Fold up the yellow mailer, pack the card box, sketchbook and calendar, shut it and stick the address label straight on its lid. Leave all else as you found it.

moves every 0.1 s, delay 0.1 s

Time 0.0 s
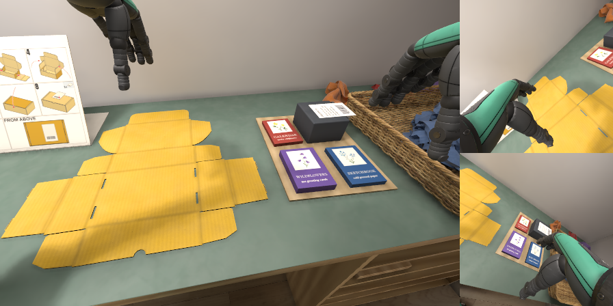C542 R556536307500600500499500600096t515488623i521606624m504606625r487607622l472604602e624526247 L459531340499600500501500400096t515512623i521394624m504394625r487393622l472396602e396523273 E500529

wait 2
R500501500e501497497 L500501500e499498498
Re501493494 Le498495496
Re502490492 Le498492494
Re502488491 L500501499e498490494
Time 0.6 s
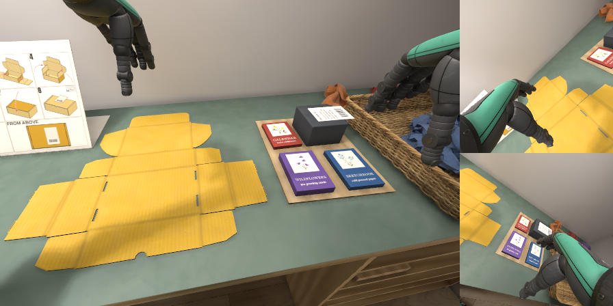C542 R556539308500600499499501600096t515488623i521606624m504606625r487607622l472604602e624528247 L459534341500600500501500400096t515512623i521394624m504394625r487393622l472396602e396524273 E500529

Re502486490 Le498489493
R500501500e502485489 Le498488492
Re502481488 L500500500e498484491
Re502481488 Le497485491
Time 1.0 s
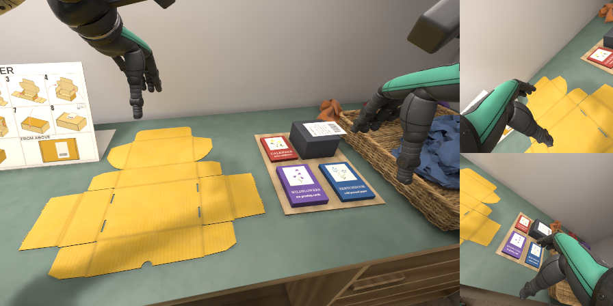C539 R556549313500600499499501600096t515488623i521606624m504606625r487607622l472604602e625532247 L459544346499600500501500400096t515512623i521394624m504394625r487393622l472396602e395529275 E500529

Re501484490 Le498487492
R500499500e501483491 L500500500e499486493
Re501483492 Le499486493
Re501486493 L500500499e499488494
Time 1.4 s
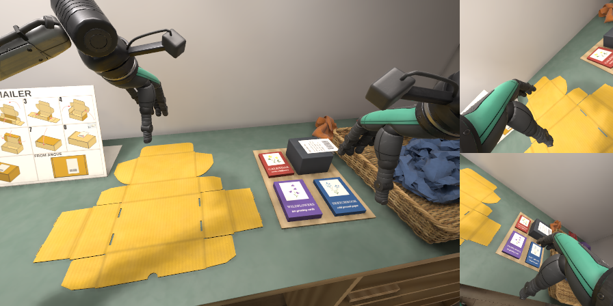C537 R556559317500600499499501600096t515488623i521606624m504606625r487607622l472604602e625535247 L459554350499600500501500400096t515512623i521394624m504394625r487393622l472396602e394534276 E500529

Re501489495 Le499490495
R500499500
R500498500e500495498 L500500500e499496498
hold
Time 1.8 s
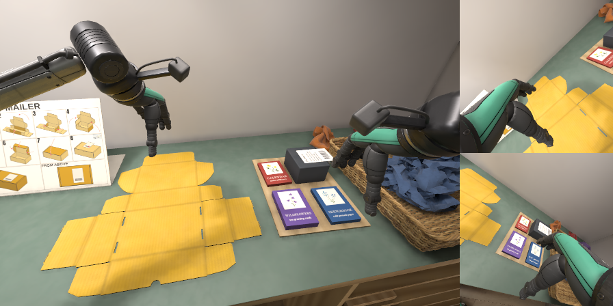C535 R556565319501600499499501600096t515488623i521606624m504606625r487607622l472604602e626535248 L459560352499600500501500400096t515512623i521394624m504394625r487393622l472396602e394535277 E500529

hold
hold
hold
hold
hold
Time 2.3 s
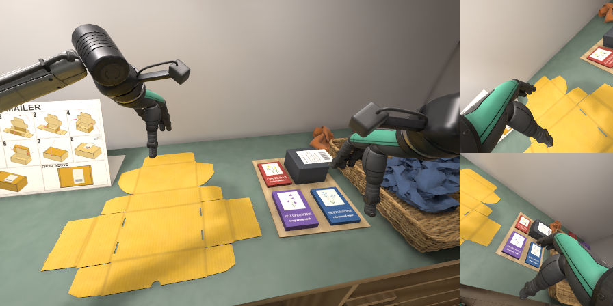C535 R556565320501600500499500600096t515488623i521606624m504606625r487607622l472604602e626535247 L459561353500600500501500400096t515512623i521394624m504394625r487393622l472396602e394535276 E500529

B497506505
B491515515
R496498498500500500500 B484524524
B480531530
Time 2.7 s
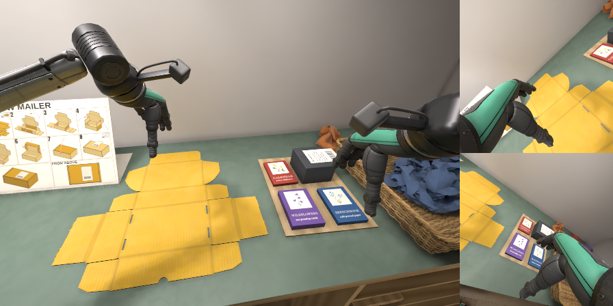C536 R556566319500600499499501600096t515488623i521606624m504606625r487607622l472604602e625535246 L458561352499600500501500400096t515512623i521394624m504394625r487393622l472396602e394535277 E500529

B478535534
B478534534
B480530531
B484524524
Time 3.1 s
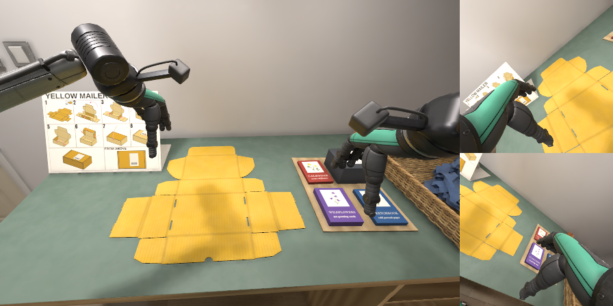C535 R556565320501600499499501600096t515488623i521606624m504606625r487607622l472604602e629535247 L459561353500600500501500400096t515512623i521394624m504394625r487393622l472396602e397535279 E500529

B490515515
R503501501
hold
hold
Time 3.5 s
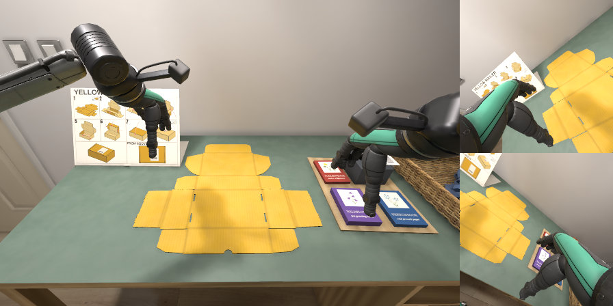C535 R556565320501600500499500600096t515488623i521606624m504606625r487607622l472604602e626535248 L459560353500600500501500400096t515512623i521394624m504394625r487393622l472396602e394535277 E500529

hold
hold
hold
E500512
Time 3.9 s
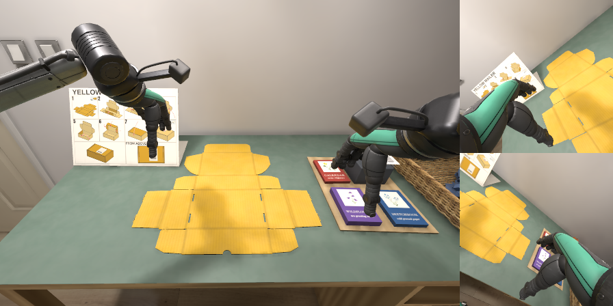C535 R556565320500600499499501600096t515488623i521606624m504606625r487607622l472604602e626535247 L459560353500600500501500400096t515512623i521394624m504394625r487393622l472396602e394535277 E500529

E501533
E502549
R500500500 E502548
hold
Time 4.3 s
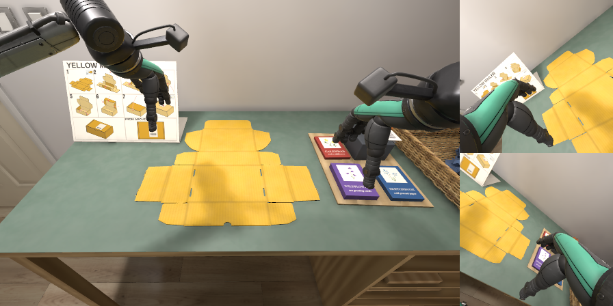C543 R556563320500600499499501600096t515488623i521606624m504606625r487607622l472604602e625532248 L459558354499600500501500400096t515512623i521394624m504394625r487393622l472396602e394532278 E500537

hold
hold
hold
hold
hold
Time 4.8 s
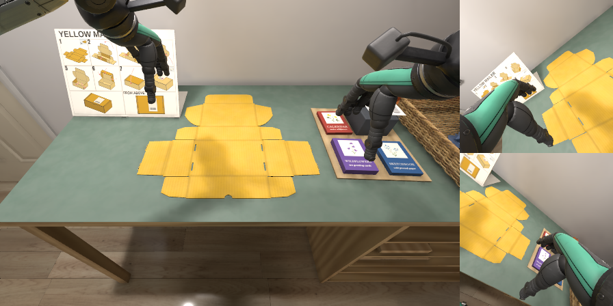C548 R557561321500600499500501600096t515488623i521606624m504606625r487607622l472604602e626531248 L460556355499600500501500400096t515512623i521394624m504394625r487393622l472396602e394530279 E500541

hold
Lt514493501i501493497m500511501r500507501l500508504
Lt513487502i502494498m500514501r499514503l497511506
Lt509470504i503494498m499514501r497514503l496512506
Lt501469502i502494498m499514500r496514502l497512504
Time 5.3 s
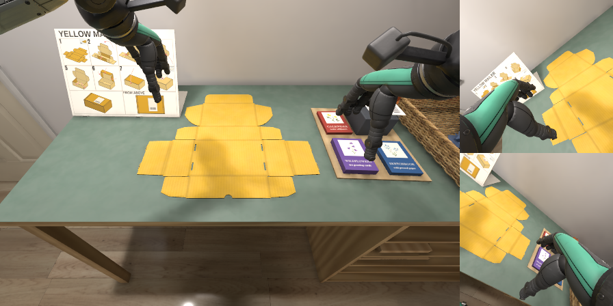C548 R557561321500600499500501600096t515488623i521606624m504606625r487607622l472604602e626531248 L460556355499600500501500400091t527503625i522390622m504405626r487403624l470404607e394530279 E500541

Lt500466497i501495497m500514499r498514501l498513504
Lt501466493i500495497m501513498r500514500l498513503
Lt502468489i501493496m501513497r501514499l499513502
Lt502470485i501491495m501513497r501514498l501512501
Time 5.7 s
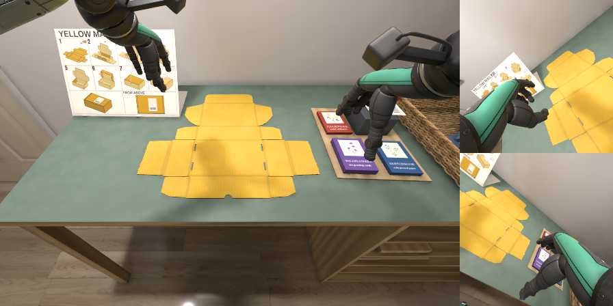C548 R557561321500600499500501600096t515488623i521606624m504606625r487607622l472604602e626531248 L460556355499600500501500400043t527460623i524384619m504422625r484420625l467420612e394530279 E500541

Lt502473482i501491495m500513496r502513498l503512500
Lt501476479i501492494m500512495r502513497l504511500
Lt501479478m500512495r502513496l505511499
Lt501487483i500495496m501511494r502512495l505511498
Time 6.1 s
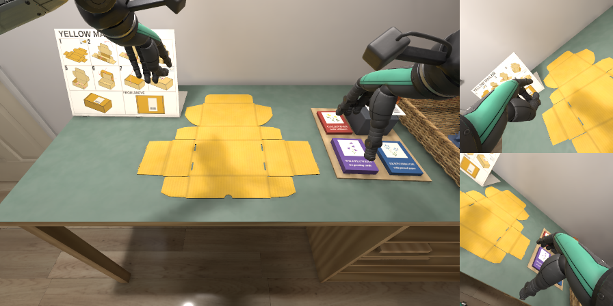C548 R557561321500600499500501600096t515488623i521606624m504606625r487607622l472604602e626531248 L460556355499600500501500400006t529427601i525374613m504438620r487437622l470435612e394530279 E500541

Rt513505501i501508497m500492500r500495500l500495503 Li500495496m501511493r502512495l505511498
Rt514510501i502506497m500486501r500486503l499489506 Lm500510493r501511494l504511497
Rt510524503i503506498m499486501r498486503l496488506 Lt503500499i501495496m500510493r501511493l504511496
Rt501530503i502506498m498490502r496486502l497488505 Lt504500499m500509492r501511493l503511496
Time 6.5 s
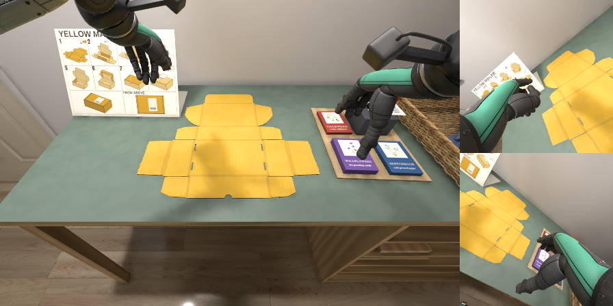C548 R557561321500600499500501600092t527495624i522610623m504596626r487598623l471597606e626531248 L460556355499600500501500400000t531417587i525372612m505452611r488452615l477449609e394530279 E500541

Rt499533499m500486499r497486501l498487504 Lt504500499i501495496m500509492r502510492l504510495
Rt501534494i500505497m501486498r499486500l498487503 Lt504500499i500495496m500508491r501509492l506509495
Rt502533490i500505497m502487498r501486499l499487502 Lt504500499i500496496m500507491r501509491l507508495
Rt502530486i501505497m501487497r502487498l500487501 Lt504500499i500496496m500507491r501508491l507507495
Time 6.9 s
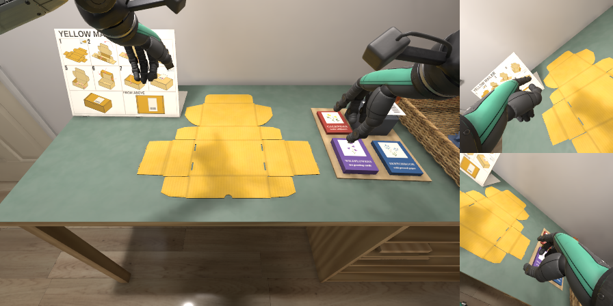C548 R557561321500600499500501600052t527530625i524614621m503582626r484582625l468583611e626531248 L460556355499600500501500400000t535417586i526366607m505462602r490464606l475458606e394530279 E500541

Rt502528482m501487496r502487498l502488500 Lt504500499i501496496m500506491r501508491l507506495
Rt502525480i501506497m500488496r502487497l504489500 Lt504500499m500505490r501507490l507504496
Rt501522478m500488495r501487496l505489499 Lt496501502i501496496m500505490r501506490l505501497
Rt501516482i500505497m500489494r501488495l505489498 Lt492500503i500496496m500503492r501504492l505501497
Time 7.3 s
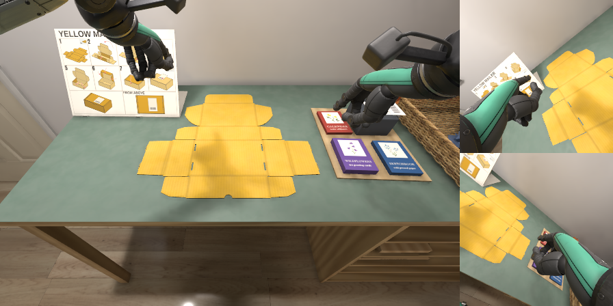C548 R557561321500600499500501600009t530567605i524616620m505566621r486566622l469567612e626531248 L460556355499600500501500400000t541417585i526363605m505469590r491474595l480466600e394530279 E500541

Ri500505497m500489494r501488495l504489498 Lt491500502i500496495m500501493r500502494
R501501502500499500500i500505497m500489493r502489494l504489497 L498502501500501500500t494500500i500496495r500500495l504501497
R504509516498493499500t501501499m500490493r502489494l504490496 L490511505498507501500t497500500i500496495m500499496r500500496
R507517531495486498500t503500499i501505496m501491492r502490493l504490496 L481521509495514502500t498500500m500498496r500499496l504500498
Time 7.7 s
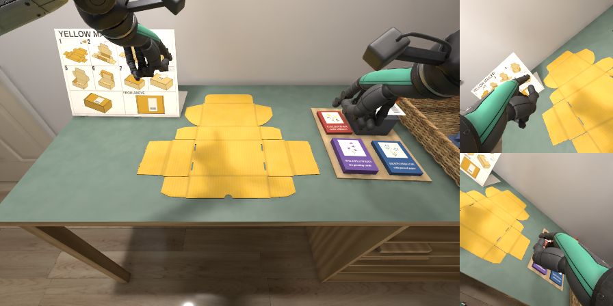C548 R557562322500600499498501600000t531583588i525623615m504550613r488548615l477552609e626531249 L459557356499600500498500400000t531417587i526360602m505472580r492477584l482468597e394530279 E500541

R509521538494483498500i501505496m501491492r501490492l504490495 L476526512494517502500r500499496l504500497
R510522540495482498500t503500499m501492491r501491492l505491495 L475527513495517502500i501496495m500498496r500499496
R510522539496482498500t503500499i500505496m500492491r500491491l507491495 L475526511495517502500m500498496r500499496l504500497
R509522538496483498500t503500499i500505496m500493491r502492491l507492494 L476526510495518502500i501496495r500499496l504500497
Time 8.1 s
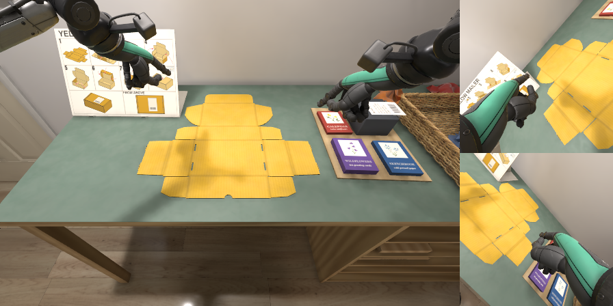C548 R561571338505599491473510596000t535583587i525625614m506539602r490535605l475542605e623533255 L449568360495600492474491404000t530417587i526358599m505469575r492476580l482469594e391534276 E500541

R510522538496483498500t503500499i500505496m500494490r501492491l507492494 L476526511495518502500i500496495m500498497r500499496l504500497
R510523538495482498500t503500499m500494490r502493490l507495495 L475527512495517502500m500498497r500499496l504500497
R509524539495482498500t497500501i501505496m500495490r501494490l506498496e480505530 L476528512495517502500i500498497m500498497r499499496l504500497
R509526539496483498500t493500502m500496490r501496492 L476531511495517502500m500498497r499499496l504500496
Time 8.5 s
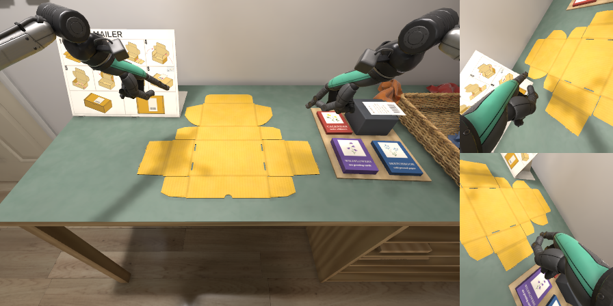C548 R565579352511598485453518586000t538583586i525627613m506532591r491526594l480534599e617537268 L439578364490599486453483413000t530417587i527354595m505467572r492474575l483470592e392538277 E500541

R509532537496484498500i501505496r500498494l504499497 L477537510495517503500m500498497r499499496
R507540532496485498500t496500501i500505496m500500494r500500495l505499497 L479543509496515503500m500497497r500498496l504500496
R505548520498491499500t498500500i500505496m500501496r500500496l505499497 L487549506497510502500i501497496r500498496l504500496e513514509
R502549508500496500500t499500500i500505496m500501496r500500496l504500497 L494549502m500497497r500498497l504500496e508514504
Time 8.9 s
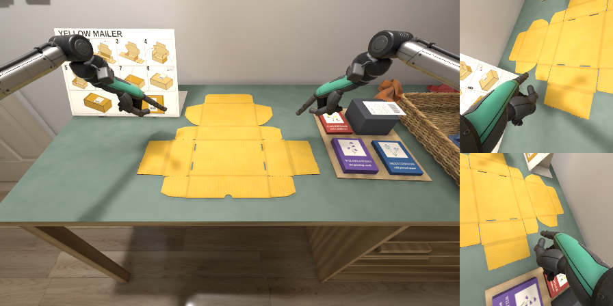C548 R569596368518596481433526569000t531583587i525631610m506529580r492523584l482531596e605541281 L429596369483597482433475430000t530417587i527356597m505464567r492472570l484471588e397544281 E500541

R501531501i500505496m500502496r500500496l504500497 L499530500i500498497m500497497r499498497l504500496
R500510499i501504496m500502496r500501496l504500497 L500510499501500500500i500500499r499498497l504500496
Ri501504495m500502496r500501496l505500497 Lr499498497l504500496
R500500500m500502496r500501496l505500496 Li500498497r500498497l504500496
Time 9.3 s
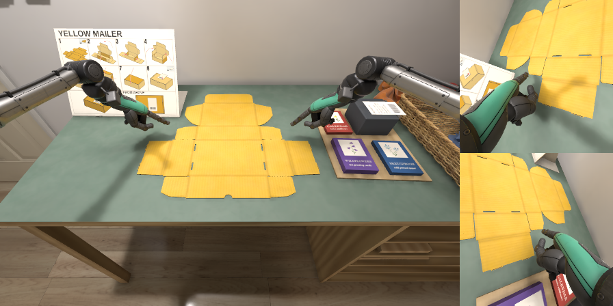C548 R570607369518597481431526568000t530583587i526635606m506531575r492524579l482531593e601546284 L428607369482597482432474432000t530417587i527356596m505460564r491469566l484471584e399548282 E500541

Ri500504496m500502497r499501496 Lr500498497l504500496
R500500500i500504496m500502497r499501496l504500496 L500500500r500498497l504500496
R500502499i500504495m500502497r499501496l505500496 L500502499r499498497l503500496
R500516500i500504495m500502497r500501496l505500496 L498514499r499497498l503500496
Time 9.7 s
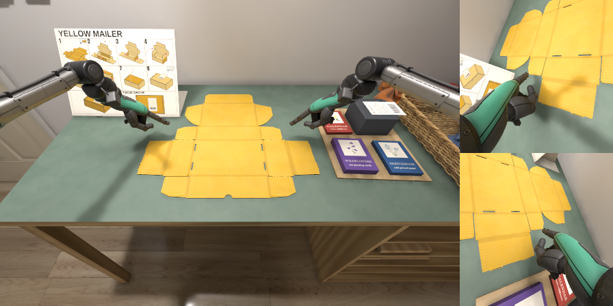C548 R570607369518597482432526568000t530583587i526637604m506534571r492526574l483530589e601546283 L428608369482597482432474432000t530417587i527356596m505460564r491466562l485471581e399548282 E500541

R500531501i501504495m500503497r500502496l505500496 L496526499r499497498l503500496
R499533501r500502496l505500496 L497527499r499498498l502500496
R499526501i501504495m500503497r499502497l505500496 L499521500l502500496
R500519500i500504495m500503497r499502497l504500496 L500515500l502500496
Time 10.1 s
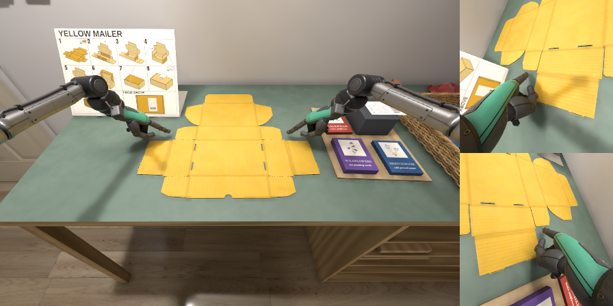C548 R569619370518596481431526568000t530583587i526638603m506537567r492528570l484529586e599550284 L427617369482597482432474432000t530417587i527355596m505460564r490462559l485472577e400551282 E500541

R501514499501501500500r499502497l504500496 L499512499l501500496
R500507499i500504495m500502498r499502497l504500496 L500506499
R500505499i499504495m500501499r499502497l504500496 Li501496495l501500496
Ri499504495r500502497l504500496 Ll501500497
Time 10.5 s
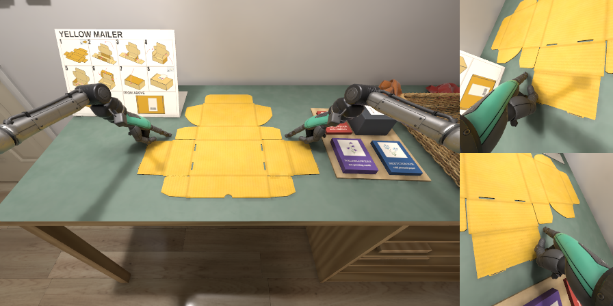C547 R570623370517597483432525569000t530583587i527641601m506540564r491531566l484529583e598553284 L427621369482597482432475431000t530417587i526355595m505460564r490462558l484472574e401554283 E500541

Ri500504495r500502497l504500496 L500502501i503497495l501499497
Ri500504495r500502497l503500496 Li503497495l500499497
Ri500504495r499502497l503500496 Li503497495l500499497
Ri501504495r499503497l503500496 Li502497495l500499497
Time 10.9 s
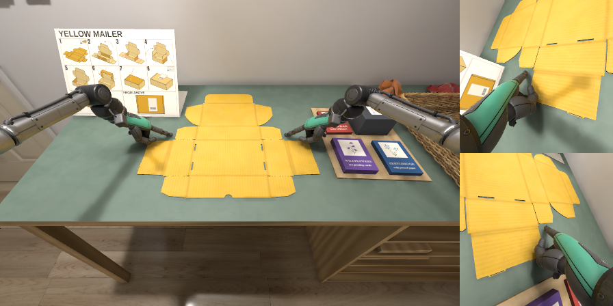C548 R570624370517597483432524569000t530583587i526644597m506540564r491534562l485528579e599553284 L427622369482597482432475431000t530417587i528352591m505460564r490462558l483472570e401554282 E500541

Ri501504495r499503498l502500496 L500501500i499498497l501499497
Ri502503495r499502498 L500502499i498501502l501499497
R500500499i502503495l502501497 Li497502504l501499497
R499501499i502503495l501501497 L500502499i496505506l501499497
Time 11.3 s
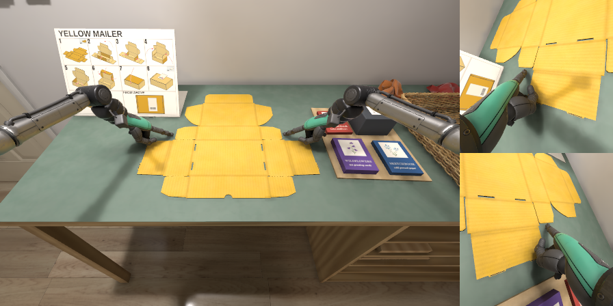C548 R570624369518597482432525569000t530583587i527648592m506540564r490537559l484528576e598553284 L427622369482597482432475432000t530417587i528350589m505460564r490462558l482471567e401554282 E500541

R499501499i501503495l501501497 L500502499i496506508l500499497
R499501497i500503494l501500496 L501502497i496509511l500499497
R498502494i499502496l501500496 L501502494l500498497
R496502492i499500499l501500496 L501502491i500509511l501498497
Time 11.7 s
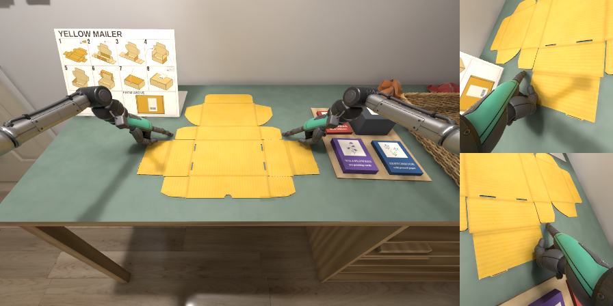C548 R569625369518597482432526569000t530583587i528649589m506540564r490538558l483528572e598553284 L428622368483597483431476431000t530417587i524353592m505460564r490462558l481470563e401554281 E500541

R496502492i499500500l500501497 L501503490i504510511l501498497
R498501487i500500501l500501497 L501503485498501501500i508510511l500498497
R500502479499498499500i503500500l500501497 L500504477498502501500i509510511
R501502475499497499500i505498502l501501497 L499504472498503502500i509511510l500498498
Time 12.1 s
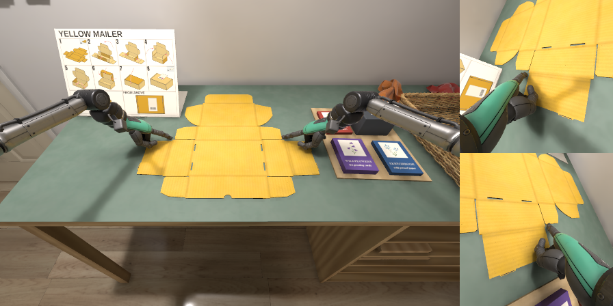C548 R568625364518597482432525569000t530583587i525650588m506540564r490538558l482529568e602553281 L429622364483597484431477431000t530417587i526356596m505460564r490462558l481467560e397554278 E500541

R501501474i506494508l501501497 L498503471498503502500i508509509l500498498
R501501474499498500500i507491511l501501497 L498504471497503502500i507506506l500498498
R501502474499497500500i505491511l500501497 L498504472497503502500i503505504l500498498
R501503474499497499500i503491511l500502497 L499504473497504502500i500503502l500498498
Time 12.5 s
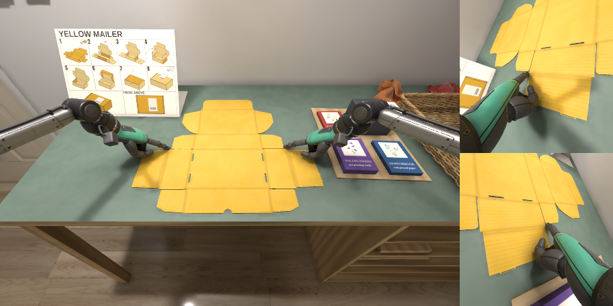C548 R569625354518597484430524567000t530583587i530648591m506540564r490538558l482530565e610552273 L428621353483597485430477433000t530417587i530357598m505460564r490462558l480465558e389553270 E500541

R501503474498497498500i500491511 L499504473i497501500l500498498
R501503474498497498500i497491510l501502497 L499503472497503501500i494501501l500498498
R501504474498497498500i495491510l500502497 L499502473498503501500i495502503
R502504473497497498500i495491510 L499502474498503501500i497503505
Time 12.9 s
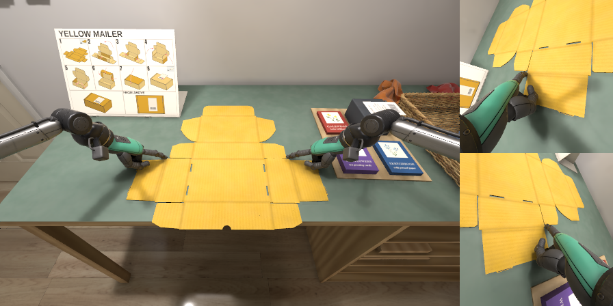C548 R569625343518597485428523565000t530583587i527646594m506540564r490538558l481532562e616551266 L428622342482597485427476435000t530417587i524355594m505460564r490463558l479463555e383551262 E500541

R502504473497497498500i497491510l500502497 L499502474498503501500i502504505
R503503473497497498500i501491510 L499502474498503501500i507506507
R503504473497497498500i507490510l500502498 L499502473498503501500i509507508
R502504473498497498500i509490510l500502498 L499503473498503501500i509508509
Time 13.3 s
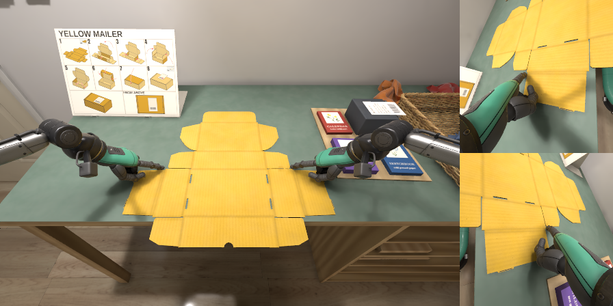C548 R569624333518597485425523563000t530583587i522645595m506540564r490538558l480534559e621548258 L427622332481597485425476438000t530417587i524355595m505460564r490463558l479462555e379549255 E500541

R502504474498497497500i509490510l500502498 L499503473i509508507
R502504479497498497500i508491508l500502498 L499503479498502501500i508505504
Ri506492508l500502498 L499503488i505502501
Ri502494507l500502498 Li500502502
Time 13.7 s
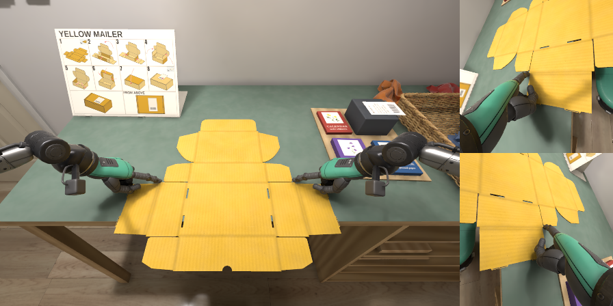C547 R569624324518597487424523561000t530583587i530643597m506540564r490538558l479536557e624546251 L427622324482597486424477439000t530417587i531358598m505460564r490463558l479462555e376546248 E500541

Ri497496505 Li496501502
Ri493496505 Li492502503
R501500500i490496505 L500498500498501502500i490503503
R503493502497499496500i490495505 L499491503498501503500i490503503
